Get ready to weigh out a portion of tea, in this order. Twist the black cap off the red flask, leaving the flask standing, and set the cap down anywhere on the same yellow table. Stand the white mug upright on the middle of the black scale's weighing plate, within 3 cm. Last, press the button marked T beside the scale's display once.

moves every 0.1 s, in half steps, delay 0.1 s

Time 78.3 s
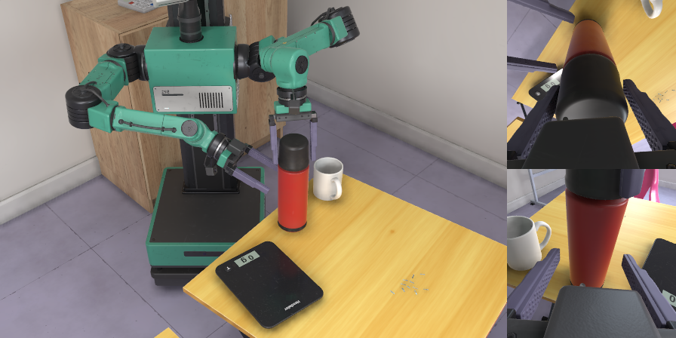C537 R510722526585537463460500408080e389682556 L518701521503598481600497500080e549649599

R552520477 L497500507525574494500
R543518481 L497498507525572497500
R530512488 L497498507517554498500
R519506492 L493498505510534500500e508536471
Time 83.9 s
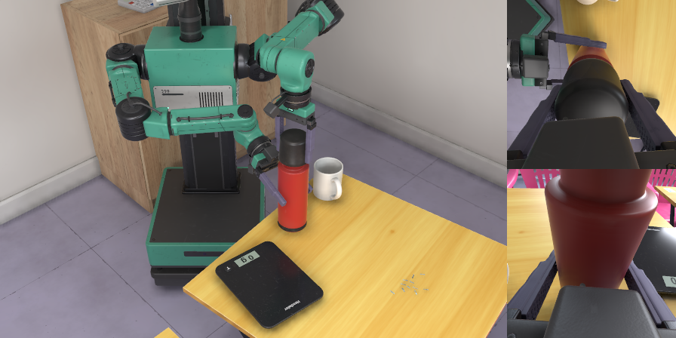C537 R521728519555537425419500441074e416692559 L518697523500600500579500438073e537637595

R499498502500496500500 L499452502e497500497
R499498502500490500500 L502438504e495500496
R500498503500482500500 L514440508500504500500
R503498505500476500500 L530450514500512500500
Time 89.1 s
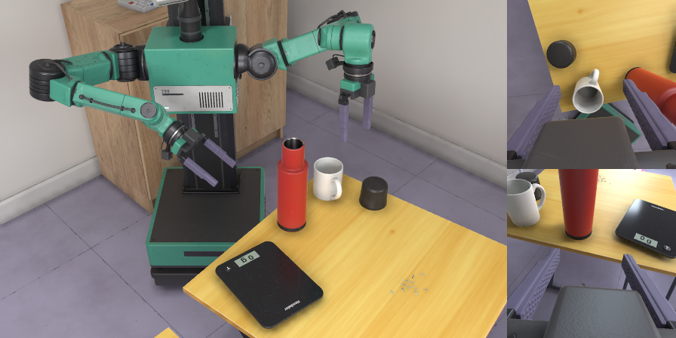C537 R475722536577548458452500412080e361669570 L553689537504599487425494434080e556656614

L432458479492534494500
L419478476492534494500
L410492474492534494500
L408498475492532494500
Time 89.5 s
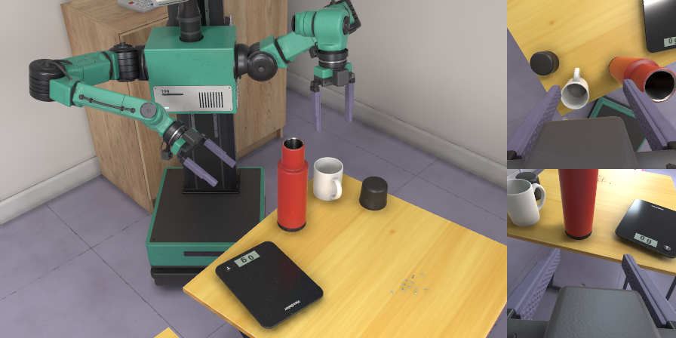C537 R475722536577548458452500412080e361669570 L536683531505598481410496457080e551648611

L410498474492532494500
L418498475492530494500
L438498481495522496500
L462498490497514497500
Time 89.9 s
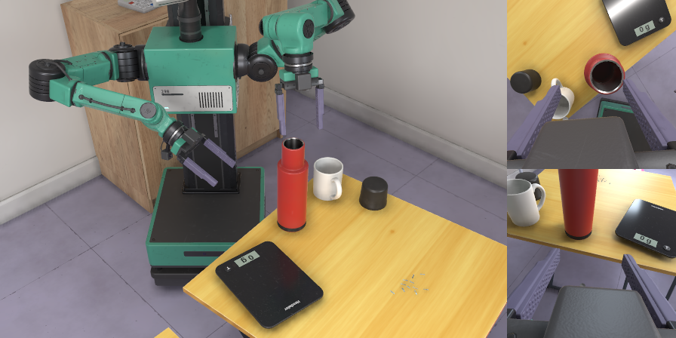C537 R475722536577548458452500412080e361669570 L519683526506597476403500477080e546641607

L483498496
L494498501499502502500
hold
hold
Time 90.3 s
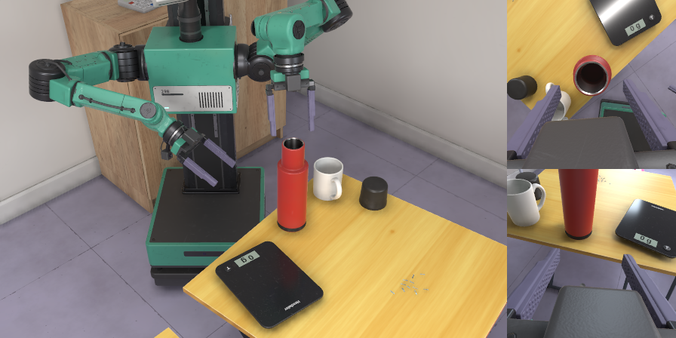C537 R475722536577548458452500412080e361669570 L517683525505597475402500480080e545641606

L500506500
L501516498
L502532494
L500544490
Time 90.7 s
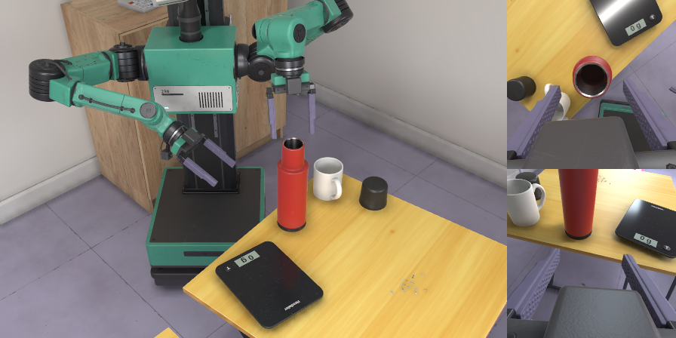C537 R475722536577548458452500412080e361669570 L517687524505597475402500480080e546642606

L502552488
L502550488
L502540491
L501528496
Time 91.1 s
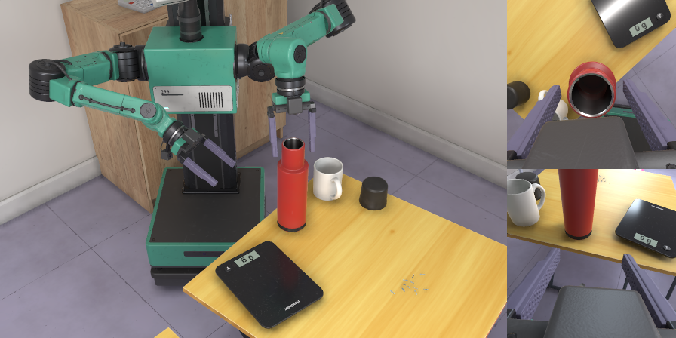C537 R475722536577548458452500412080e361669570 L518698522505597475402500480080e547644604

L500514497
L501506498
L500502500
hold
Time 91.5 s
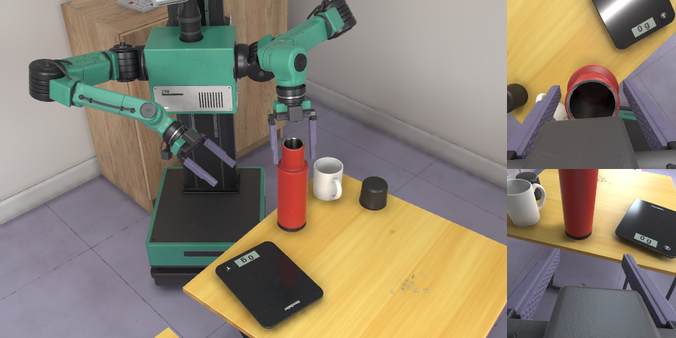C537 R475722536577548458452500412080e361669570 L518701521505597475402500480080e547645603

hold
L499498502498500499460
hold
L499498502500500500500
hold
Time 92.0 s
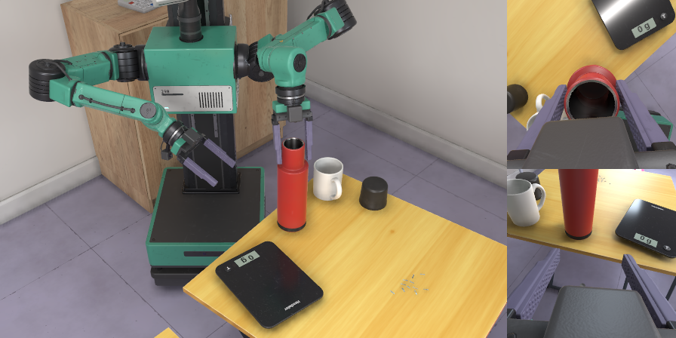C537 R475722536577548458452500412080e361669570 L518701521505596474402500480055e547645603

hold
L500492503
L500484503
L499470502
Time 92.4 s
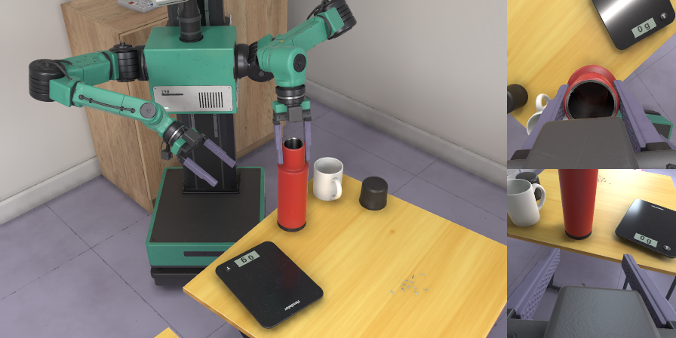C537 R475722536577548458452500412080e361669570 L518700521505597475402500480056e547645603

L496462502
L497462503
L499472502
L499484502
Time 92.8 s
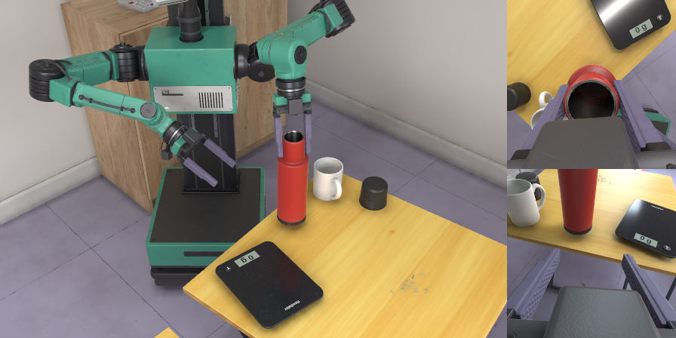C537 R475722536577548458452500412080e361669570 L518694521505597475402500480056e546643604

hold
hold
L512494497500496500500
L529494490500492500500
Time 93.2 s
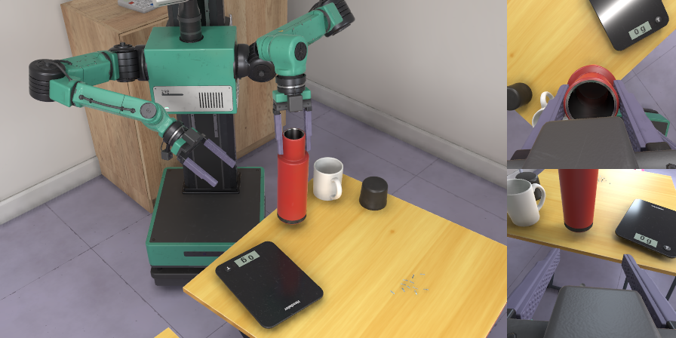C537 R475722536577548458452500412080e361669570 L518694521505597475402500480056e546643603

L552494480500488500500
L569494471500484500500
L579492466498482499500
L583492467498482499500
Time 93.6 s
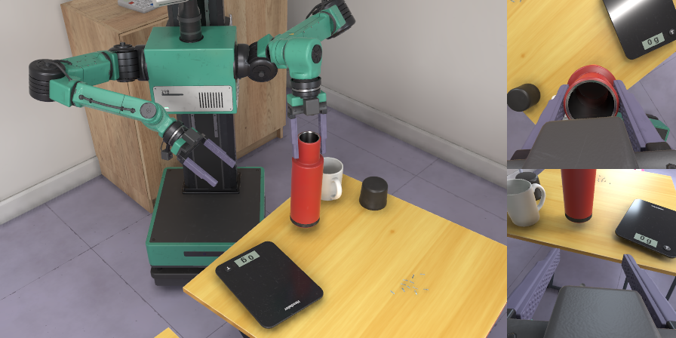C537 R475722536577548458452500412080e361669570 L531694515507597476405500470056e546644601

L583492470500482500500
L586492476500480500500
L586492492500480497500
L588492509500480497500
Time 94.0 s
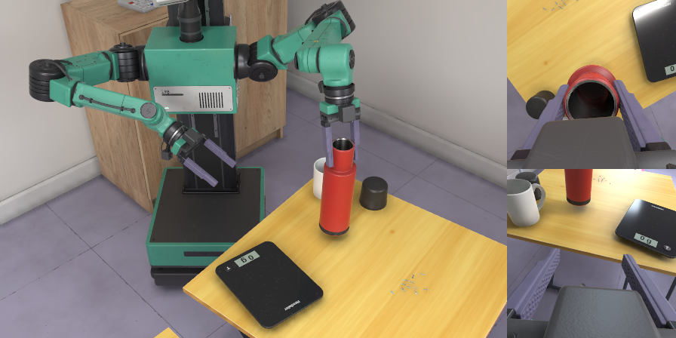C537 R475722536577548458452500412080e361669570 L550694508510597477410500456056e546646596

L587490519498480499500
L588490525498482499500
L586494528498482499500
L578496524498482499500
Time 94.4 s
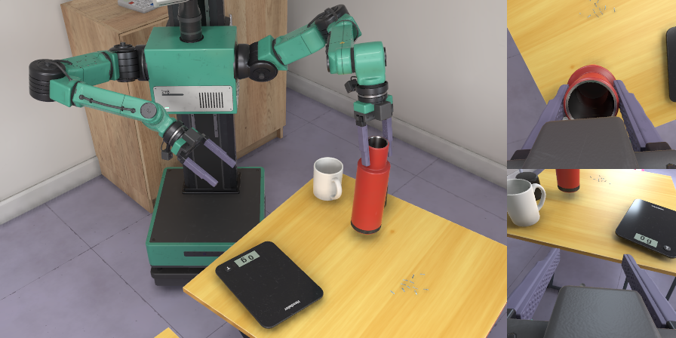C537 R475722536577548458452500412080e361669570 L570693512514597479417500444056e549649598

L559506519500486500500
L537516512500492500500
L515520507498496499500
L502520504
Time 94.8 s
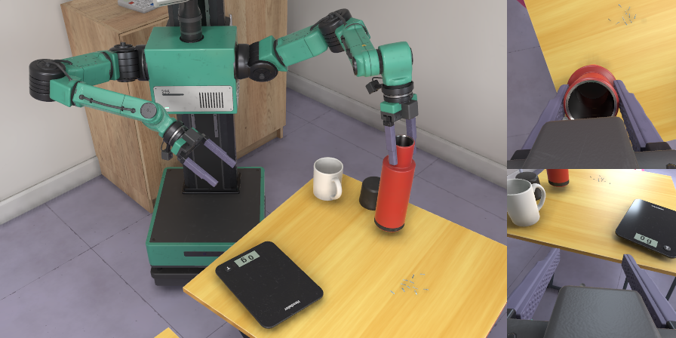C537 R475722536577548458452500412080e361669570 L582697515516597480423500437056e551652598

L496512505
L496506505502500501524
L497500503
hold
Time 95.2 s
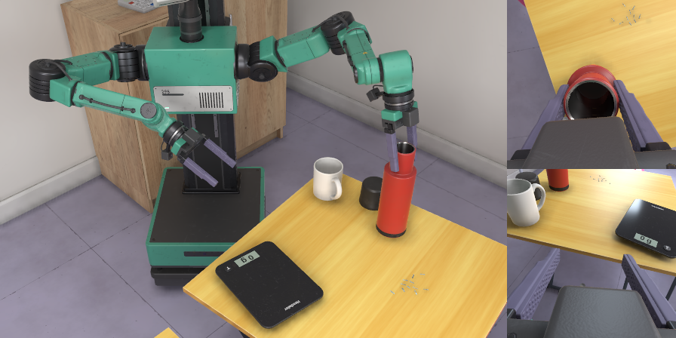C537 R475722536577548458452500412080e361669570 L582701515517597480423500437067e551653599

hold
hold
hold
hold
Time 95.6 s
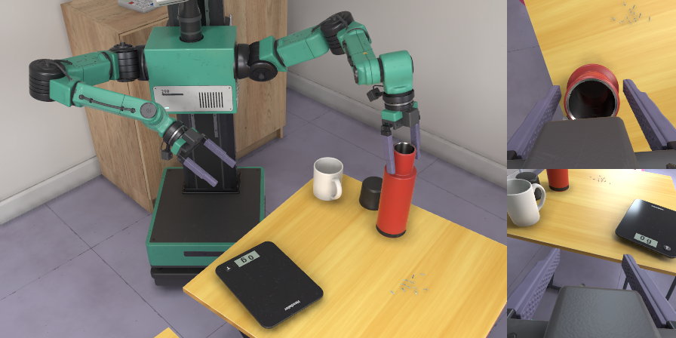C537 R475722536577548458452500412080e361669570 L582701515516597480423500437080e551653598

L496484505
L494468508
L487448513
L482434522500502500497
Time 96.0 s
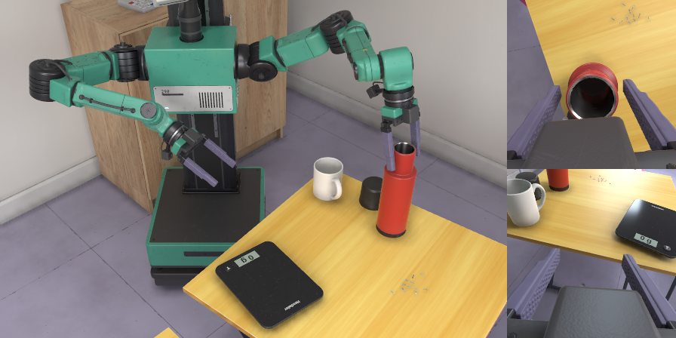C537 R475722536577548458452500412080e361669570 L582696516516597480423500437080e550651599

L474438536500508500500
L464452551500516500493
L455470569499526502500
L447488578499532502494e536554570
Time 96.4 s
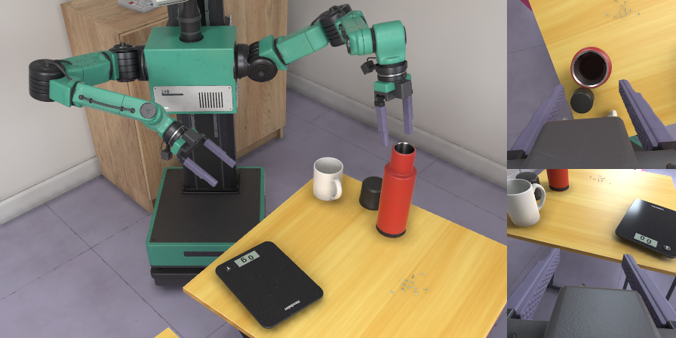C537 R475722536577548458452500412080e361669570 L575684525515596478417500444070e554653610

L456504562500526500500
L470514540502518501500e523566519
L479520529502516501500e520570501
L479520527500516500500e512552510
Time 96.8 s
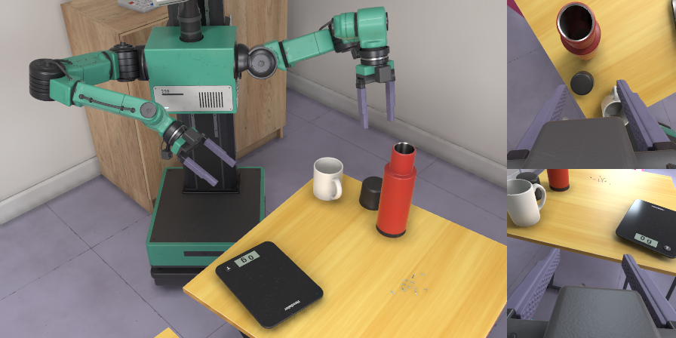C537 R475722536577548458452500412080e361669570 L568685536510596474409498459064e560668616

L475522528501518498493e501508537
L470548537500526497500e485464583
L468576546497532500494e473462607
L468590549496534502500
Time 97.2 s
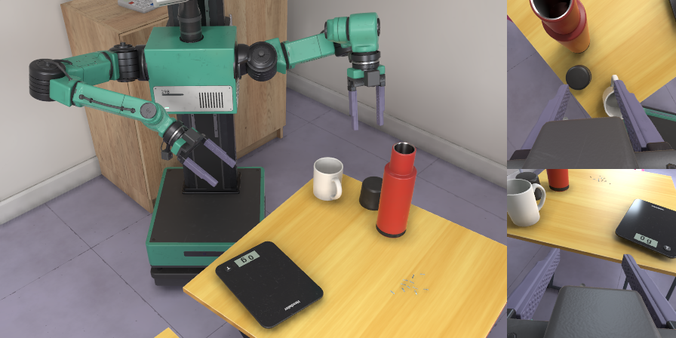C537 R475722536577548458452500412080e361669570 L562694543507596472403500476051e557664632

L468590546494536501494
L466586545496536499500
L467576541496532499497
L476556530496522499500
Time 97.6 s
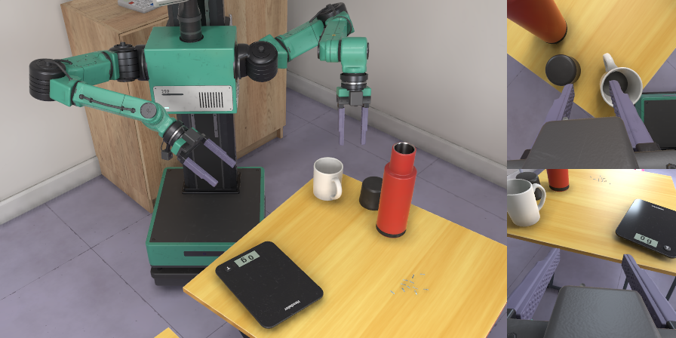C537 R475722536577548458452500412080e361669570 L555714553499594467400500502042e550664648

L487534520498514499500
L494516511
hold
hold
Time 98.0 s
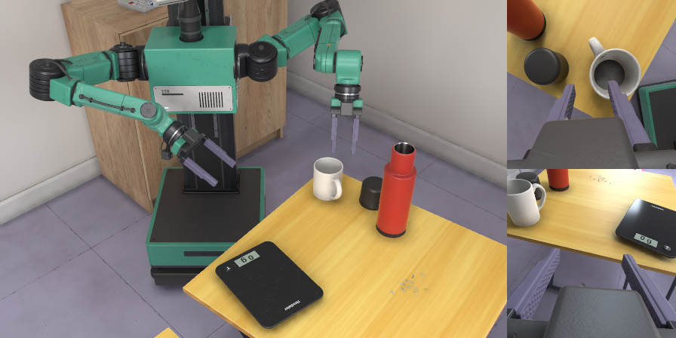C537 R475722536577548458452500412080e361669570 L553721556496594466401500511042e548664651

L499498502
L497504500
L498514496
L498528490
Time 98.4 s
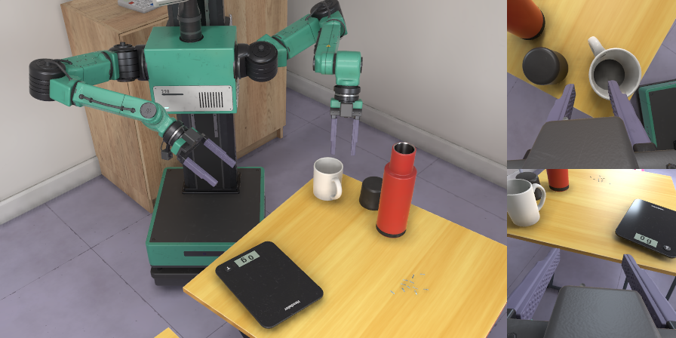C537 R475722536577548458452500412080e361669570 L553723556496594466401500511042e549664650

L496540486
L497546485
L497546485
L497536488
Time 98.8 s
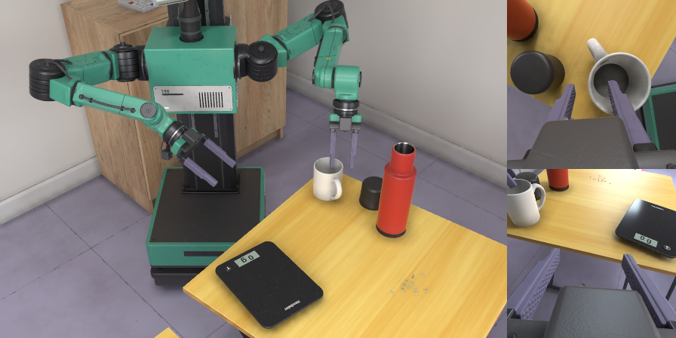C537 R475722536577548458452500412080e361669570 L552733552496594466401500511042e551663646

L498526493
L498514496
L500506497
hold
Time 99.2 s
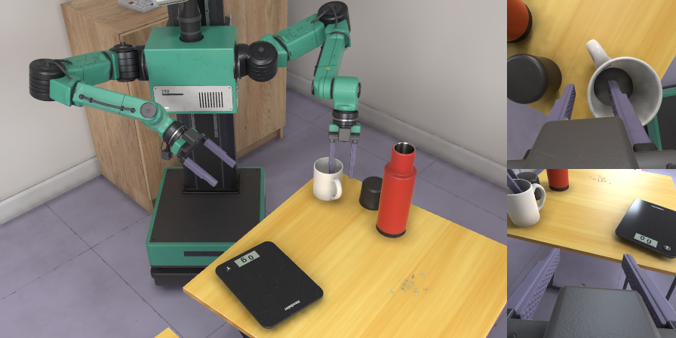C537 R475722536577548458452500412080e361669570 L552737551496594466401500511042e552664644

hold
L499498502500502500460
L499498502500502500460
L499498502500500500460
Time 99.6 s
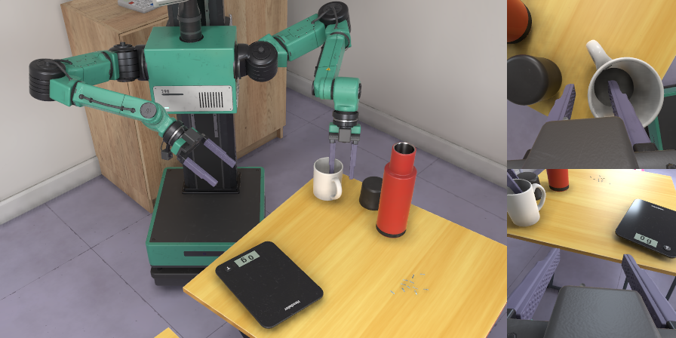C537 R475722536577548458452500412080e361669570 L552737551496594466401500512027e552664644

L499498502500498500473
hold
hold
L500496500
L499488502
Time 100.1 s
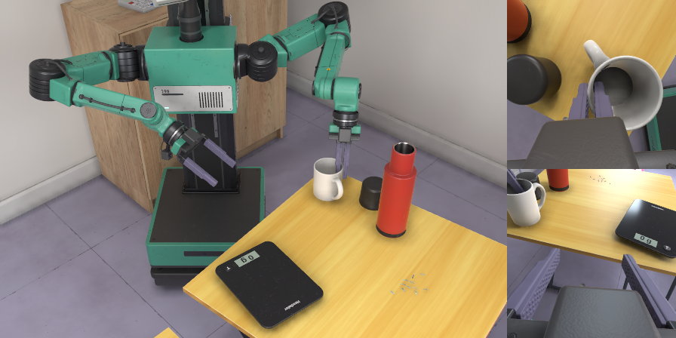C537 R475722536577548458452500412080e361669570 L552737551495594466401499511007e552664644

L499478502
L499462502
L499450502
L499456502
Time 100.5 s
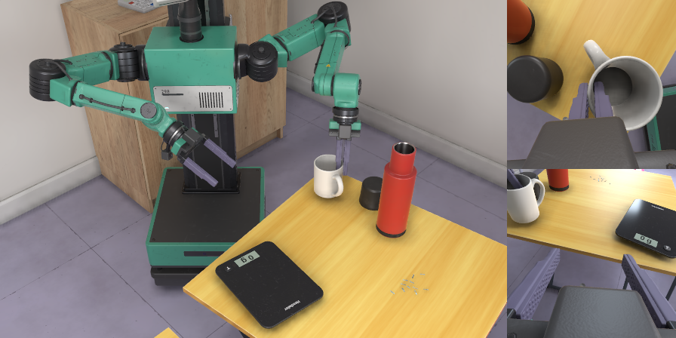C537 R475722536577548458452500412080e361669570 L552732551496594467401500511007e552664645

L499470502
L499484502
hold
hold
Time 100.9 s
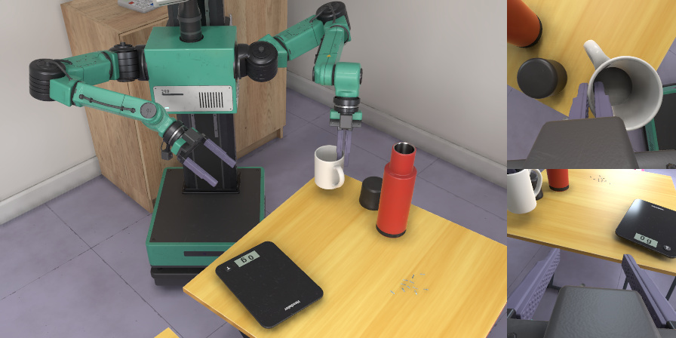C537 R475722536577548458452500412080e361669570 L552727551496594466401500511007e552664645

hold
L490496487
L484496469
L474496446499498502500
L464496427497496500500
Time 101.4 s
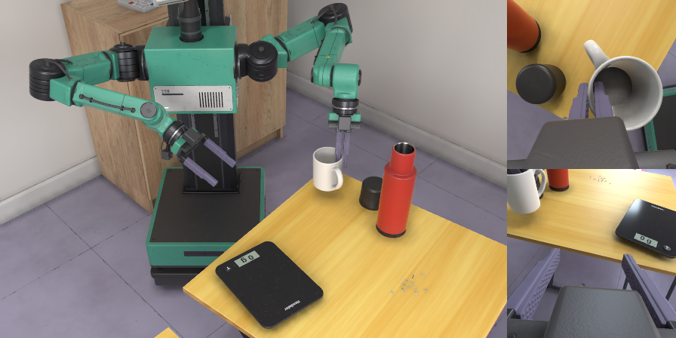C537 R475722536577548458452500412080e361669570 L550727546496594467401500511007e555665638

L457494417498496499500
L456494411500496500500
L456494411499494502500
L456494411497494500500
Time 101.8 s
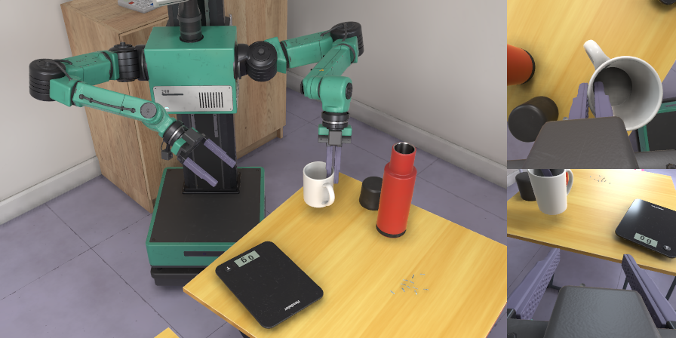C537 R475722536577548458452500412080e361669570 L541726527498594467400500508007e561676616

L455494410497496500500
L455494410497496500500e472564391
L455492410497494500500e460546396
L455490410
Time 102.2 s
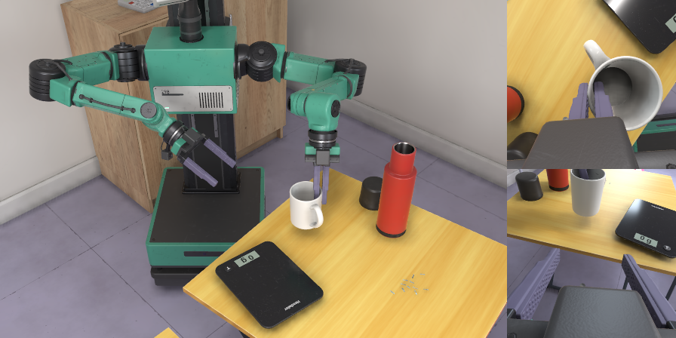C537 R475722536577548458452500412080e361669570 L532726507499594467400500503007e555690592

L456492411497496500500
L456494411497496500500
L456492411497496500500
L456492411497496500500
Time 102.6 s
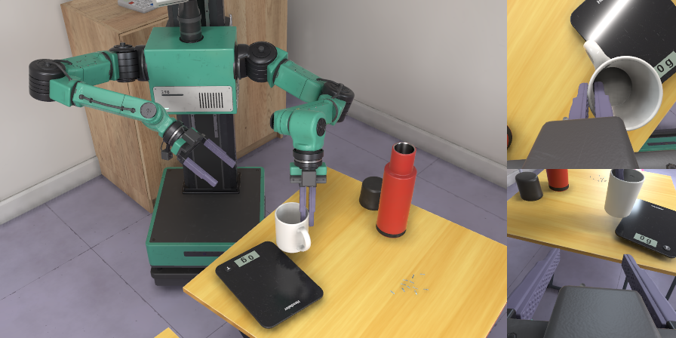C537 R475722536577548458452500412080e361669570 L522726487500594467400500500007e541693572

L459494413497496500500
L461496420497496497500
L472506442497496497500
L485514465
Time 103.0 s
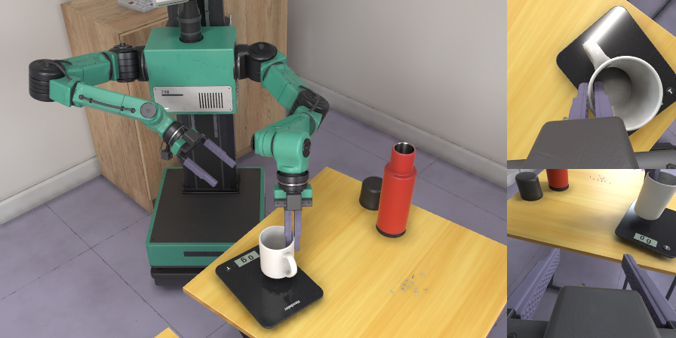C537 R475722536577548458452500412080e361669570 L513727469501594467400500497007e522689559

L495520483
L500520497
L502514501
L502506501499500502527
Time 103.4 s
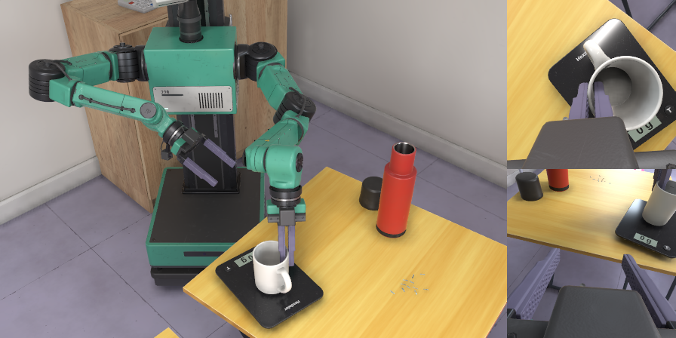C537 R475722536577548458452500412080e361669570 L512732465502594466400500496007e520690558

hold
hold
hold
hold
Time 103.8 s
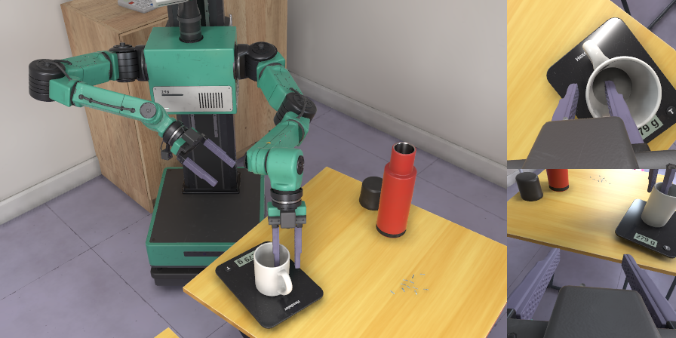C537 R475722536577548458452500412080e361669570 L512733465501594466400499496034e520690558

hold
hold
L499488507
L498476512
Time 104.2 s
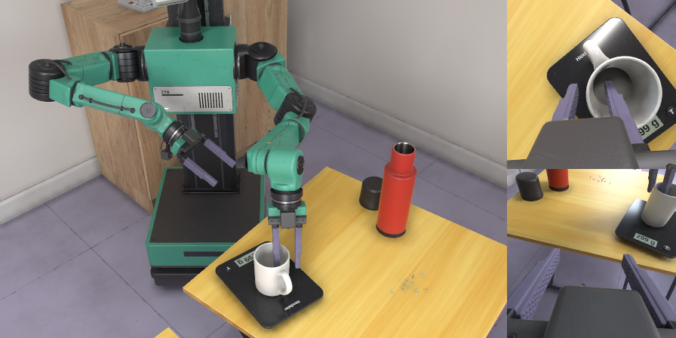C537 R475722536577548458452500412080e361669570 L512733465501594466400500496034e521690559

L498456519
L496444525500500500497
L485448534501502498500e522486508
L469460545503504500493
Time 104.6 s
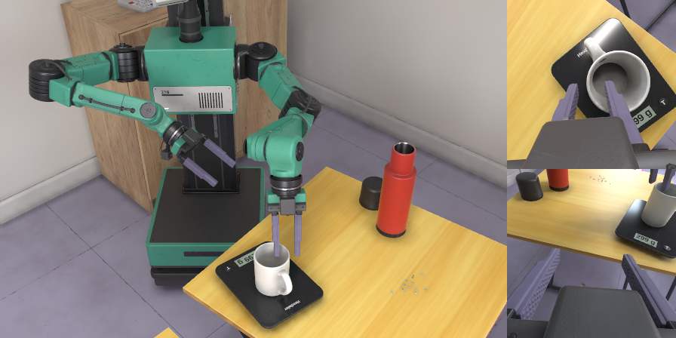C537 R475722536577548458452500412080e361669570 L511723469501594465400500496031e525688560

L451480555506508499500
L436500557506510499492
L431518545506510499500
L429534528507512501494
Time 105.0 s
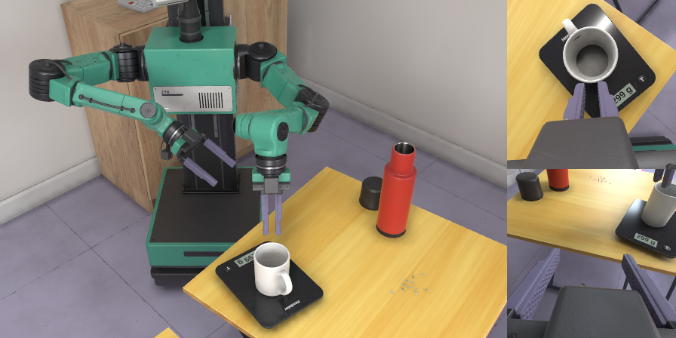C537 R475722536577548458452500412080e361669570 L500720480500595468400501502016e529691563

L429550505507512501500
L433558487504510501497
L438558478504510501500
L445554479504510501495
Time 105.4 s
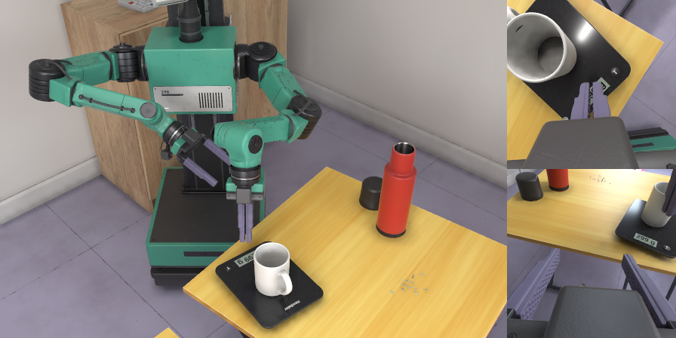C537 R475722536577548458452500412080e361669570 L485731480498596472401500510003e519695559

L458540485503508500500
L473524492
L487510497
L497502500499502502500
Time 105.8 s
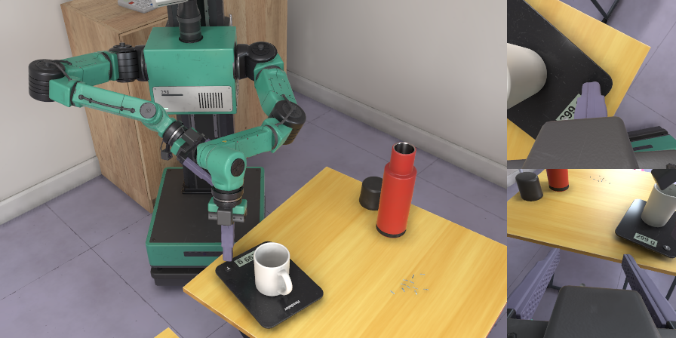C537 R475722536577548458452500412080e361669570 L477739477497597475401501515000e513696557

hold
hold
L499506502
L499514502
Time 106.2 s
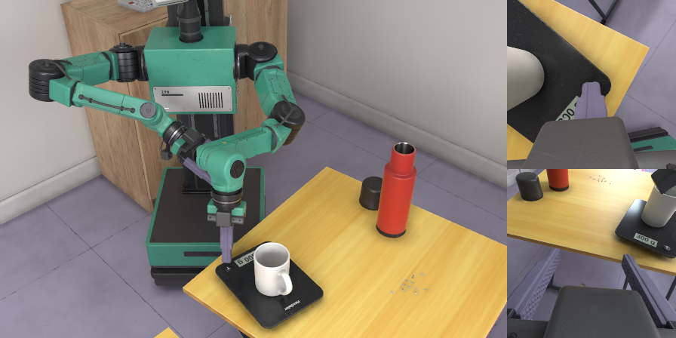C537 R475722536577548458452500412080e361669570 L477740477496597474401500515000e513696557

L499522502
L499528502
L499528502
L502522501
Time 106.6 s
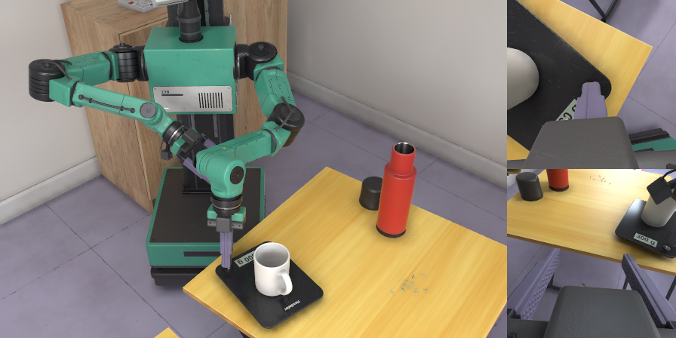C537 R475722536577548458452500412080e361669570 L477746477496597474401500515000e513699558

L502514501
L500510503
hold
hold
